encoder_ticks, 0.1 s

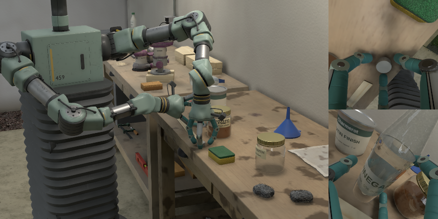R joints 57 -18 -86 78 -150 24 -76, 356 433 77, 7 97 -22, 100 -7 0, 105, tips 0 -61 147, 52 30 147, -52 30 147. L joints -66 139 38 91 -87 66 -24, 530 330 15, 0 0 -100, 75 -66 0, 47, tips 0 31 146, 27 -16 146, -27 -16 146. Torso joints 283. Camera 1903 -570 664, -84 46 -30, 48 87 -2
2697,1848,1067,2939,345,2316,1184,105,0,-61,147,52,30,147,-52,30,147,1300,3634,2485,3078,1060,2800,1777,47,0,31,146,27,-16,146,-27,-16,146,283

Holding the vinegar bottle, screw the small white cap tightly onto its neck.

2698,1844,1066,2933,348,2314,1183,105,0,-61,146,53,31,147,-52,30,147,1298,3637,2483,3075,1062,2796,1776,47,0,32,146,27,-16,146,-27,-16,146,283
